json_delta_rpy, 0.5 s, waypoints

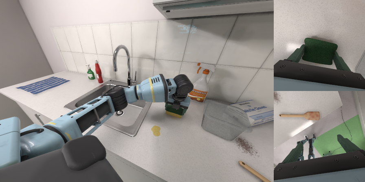R 426 -358 1147, 0 0 -100, 0 -100 0, 110. L 650 171 933, 26 7 -96, 25 -97 -1, 85. Camera 187 60 1317, 64 58 -51, 67 -74 0

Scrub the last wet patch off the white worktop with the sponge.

{"right": {"position": {"x": 0.3, "y": -0.1, "z": -0.1}}, "left": {"position": {"x": -41.4, "y": -14.6, "z": -1.3}, "rotation": {"roll": -0.1, "pitch": -0.3, "yaw": -0.1}}}
